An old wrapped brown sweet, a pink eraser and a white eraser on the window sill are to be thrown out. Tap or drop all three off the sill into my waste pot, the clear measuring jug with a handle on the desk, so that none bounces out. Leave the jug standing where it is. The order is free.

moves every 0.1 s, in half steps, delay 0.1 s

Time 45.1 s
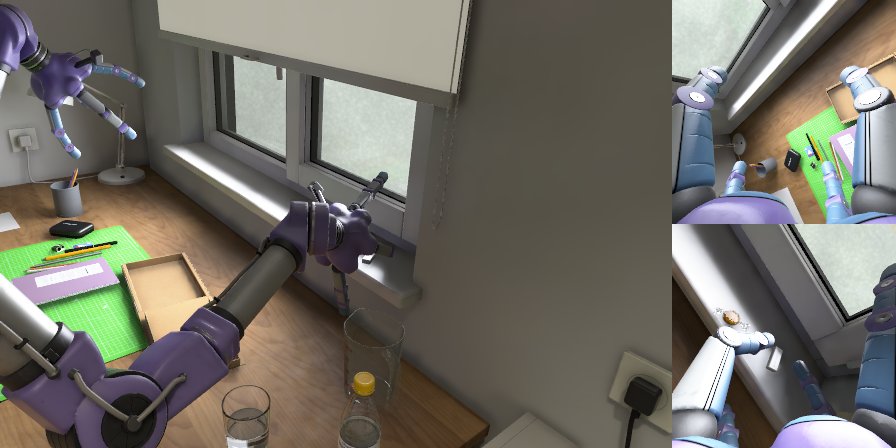C525 R522624489543547577587501451046t500467679i645500659m500533679r356500659 L369575542540573556571514431195t500610679i610500679m500390679r390500679

hold
hold
hold
R502508497
R503514495497500501500
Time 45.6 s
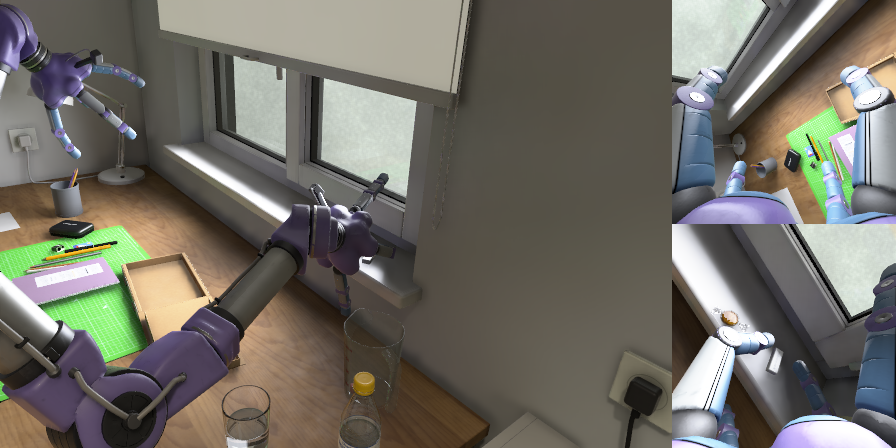C525 R522625489543547577587501451046t500467679i645500659m500533679r356500659 L369575542540573556571514431195t500610679i610500679m500390679r390500679

R501520494
R502522497
R501524498
R500520500
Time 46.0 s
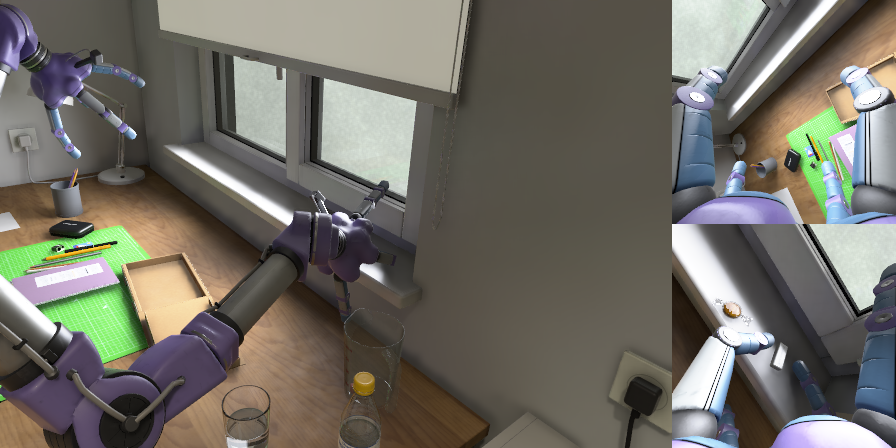C525 R523629488543548577587500451046t500467679i645500659m500533679r356500659 L369575542540573556571514431195t500610679i610500679m500390679r390500679

R498512499
hold
R500504500
Rt500505500m500496500
hold
Rm500495500
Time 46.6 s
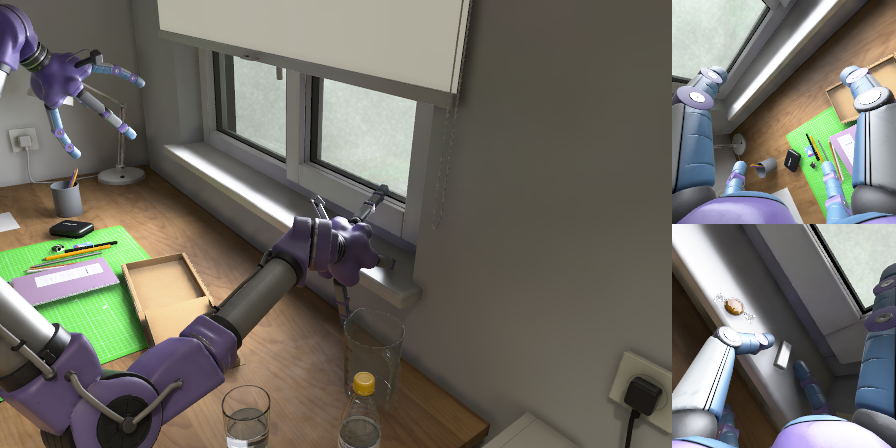C525 R522630488543547577587501451045t500468679i645500659m500532679r356500659 L369575542540573556571514431195t500610679i610500679m500390679r390500679

Rt500505500m500495500
Rt500505500m500495500
Rt500505500m500495500
Rt500506500m500495500
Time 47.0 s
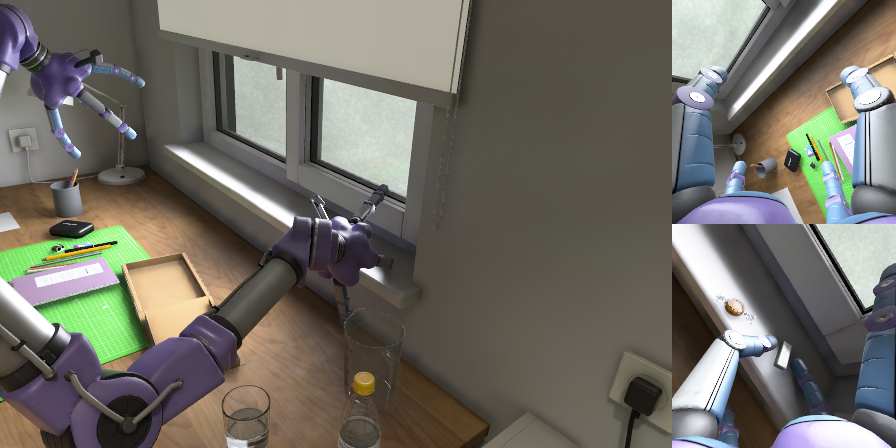C525 R522630488543547577587501451032t500474679i645500659m500526679r356500659 L369575542540573556571514431195t500610679i610500679m500390679r390500679

Rt500506500m500495500
Rt500506499m500495500
Rt500507499m500495500
Rt500507499m500495500
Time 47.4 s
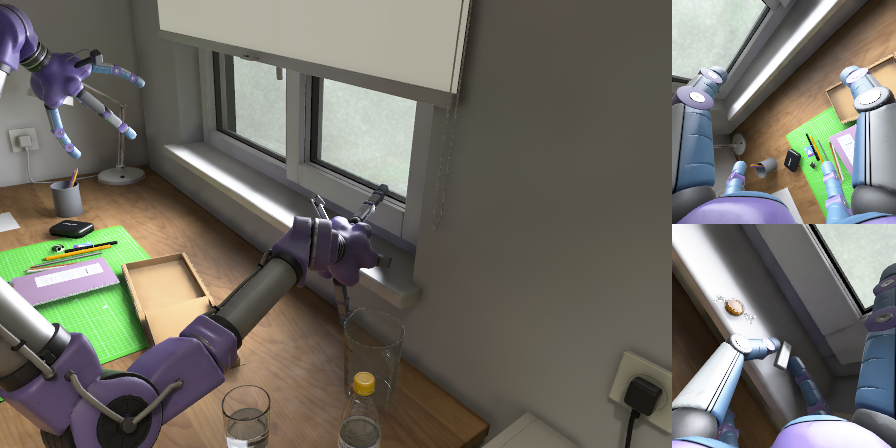C525 R522630488543547577587501451021t500480679i645500659m500520679r356500659 L369575542540573556571514431195t500610679i610500679m500390679r390500679

Rm500494500
Rt500501499m499498499
Rt500504497i500500499m499493496r499500499
Rt500507496i497500503m499489493r503500502
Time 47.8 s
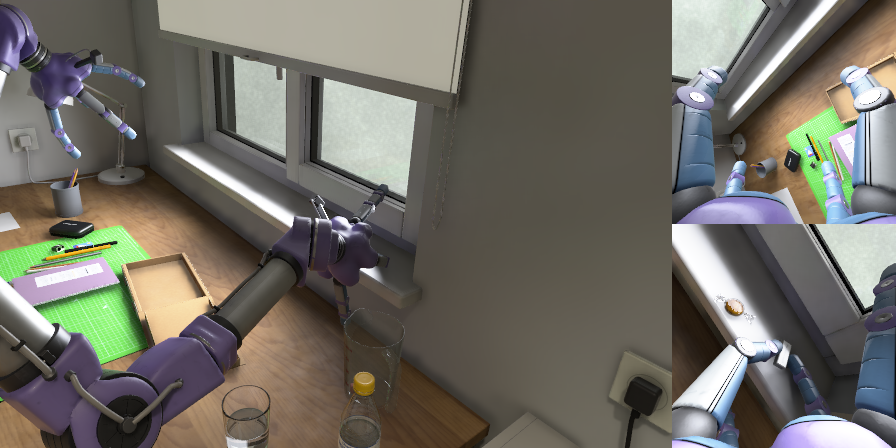C525 R522630488543547577587501451015t500483679i645500659m501518680r356500659 L369575542540573556571514431195t500610679i610500679m500390679r390500679

Rt500509495i492500506m500488493r507500506
Ri492500507r509500507
Ri492500506r507500505
Ri492500506r506500504
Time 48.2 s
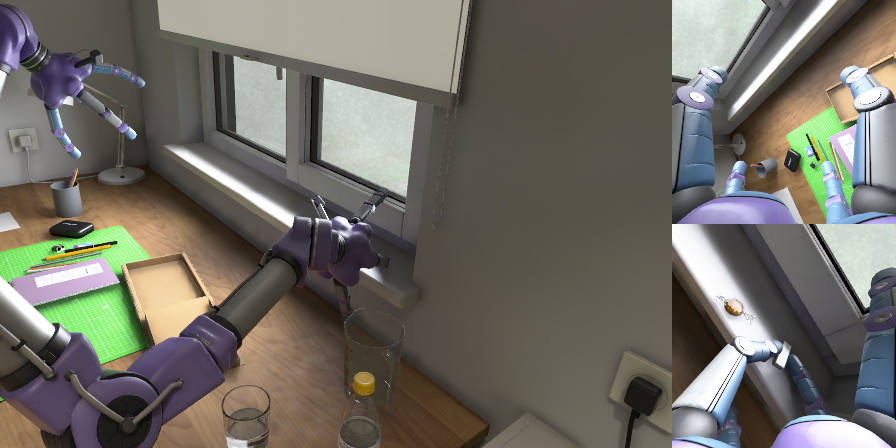C525 R522630488543547577587501451012t500484679i636500666m500516678r365500667 L369575542540573556571514431195t500610679i610500679m500390679r390500679

Ri492500505r507500504
Ri493500505r507500505
Ri495500503m500490495r508500504
Ri496500502r506500503
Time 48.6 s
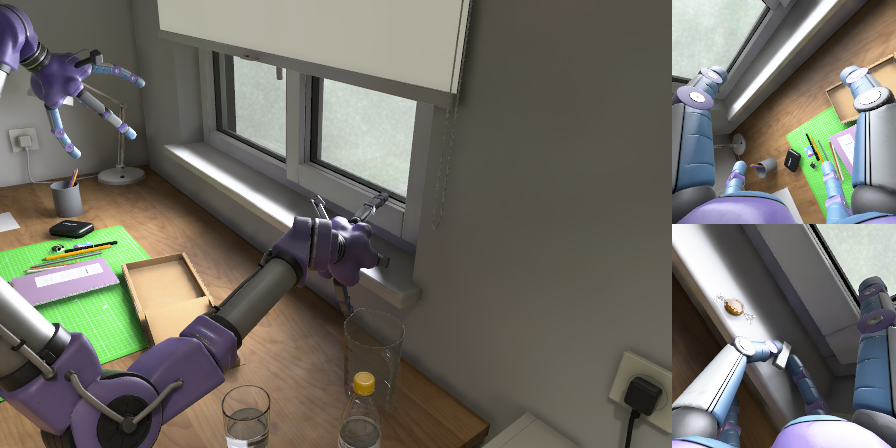C525 R522630488543547577587501451012t500484679i628500672m500516678r372500672 L369575542540573556571514431195t500610679i610500679m500390679r390500679

Ri499500500r501500500
Ri498500501r504500502
Ri496500502r505500502
hold
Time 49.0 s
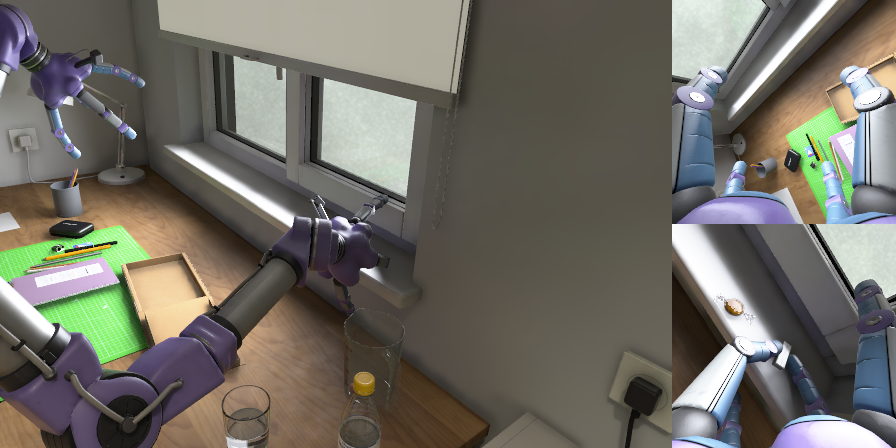C525 R522630488543547577587501451013t500484679i625500673m500516678r378500674 L369575542540573556571514431195t500610679i610500679m500390679r390500679

Rr504500502
Ri497500501r503500501
hold
R501494498i497500501
R498478499i497500501
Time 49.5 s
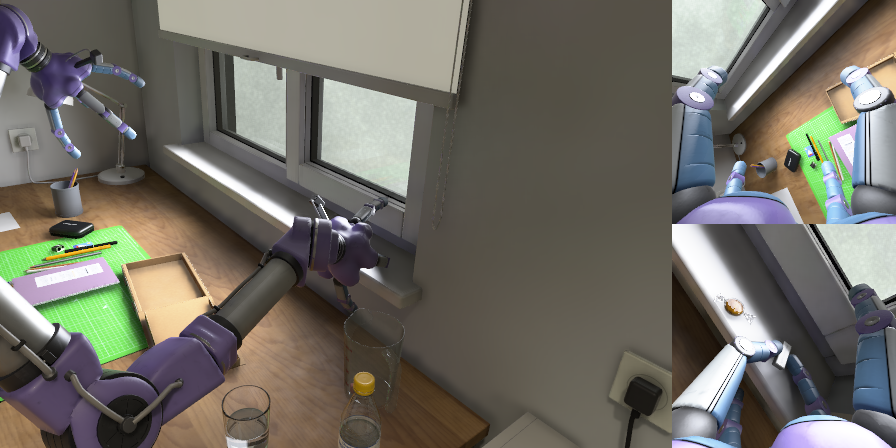C525 R522630488543548577587500451012t500484679i618500676m500516678r385500677 L369575542540573556571514431195t500610679i610500679m500390679r390500679

R492464482496502503500i497500501m501492496
R479458452494506506500t500505498i499500500m501495498r498500500
R476468420489512512500t500504498i505500498m501496498r494500498
R480484404483518518500t500505498i506500497m500494497r494500497
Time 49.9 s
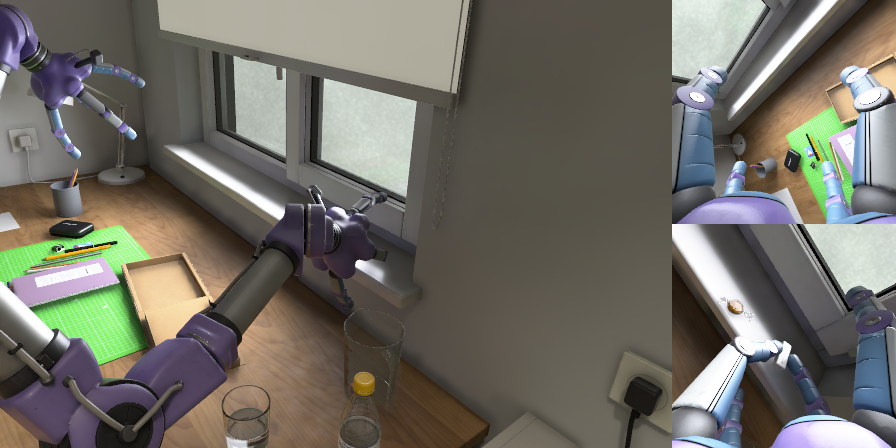C525 R519623479544553573585502447013t500484679i617500676m501517679r382500676 L369575542540573556571514431195t500610679i610500679m500390679r390500679

R486500398479524521500t500506497i504500498m500492496r497500498
R487506395478528520500t500507496i499500500m500491495r501500500
R493506393477530517500t500508496i497500502m500490495r503500502
R502506394478530515500i496500502m500489494r504500502
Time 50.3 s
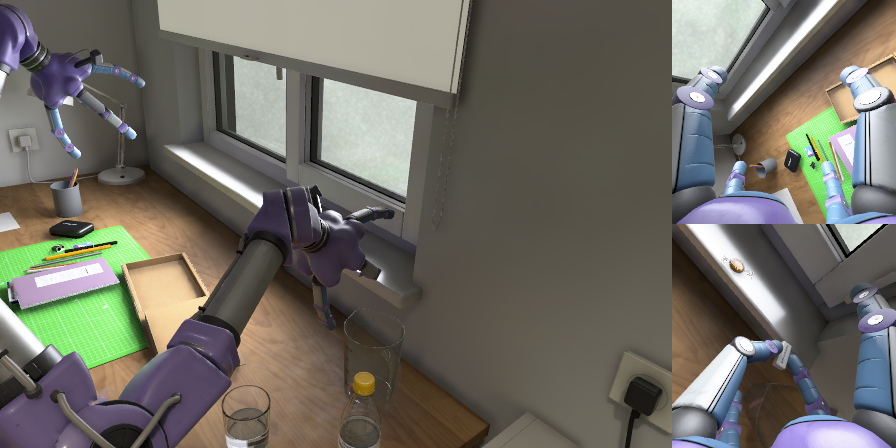C525 R517624457549568555573503431013t500484679i619500675m501517679r380500675 L369575542540573556571514431195t500610679i610500679m500390679r390500679

R516518401478530515500t500508496
R529538415480528516500r503500501
R532548438484522516500i498500501
R527544460489516512500
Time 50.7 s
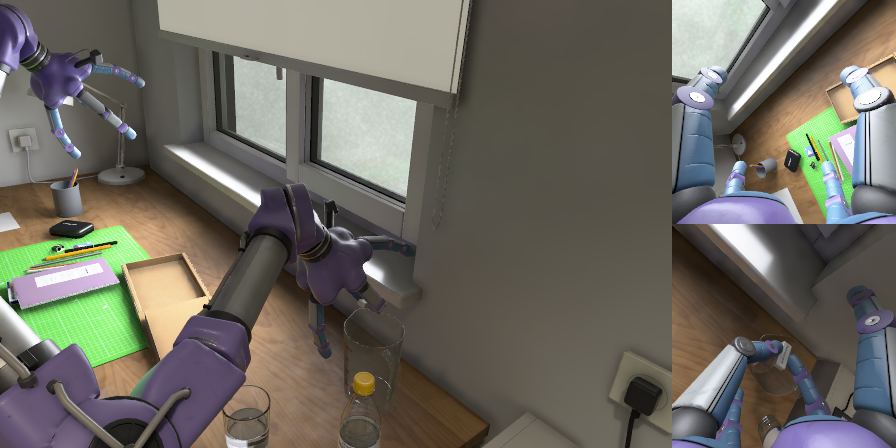C525 R521631439549579536558501419012t500485679i617500677m501517679r384500677 L369575542540573556571514431195t500610679i610500679m500390679r390500679

R514530478493508508500t500507496m500491495
R505514491t500506497m500492496
R501504498t500503498i503500498m500496498r497500499
Ri507500496r493500497
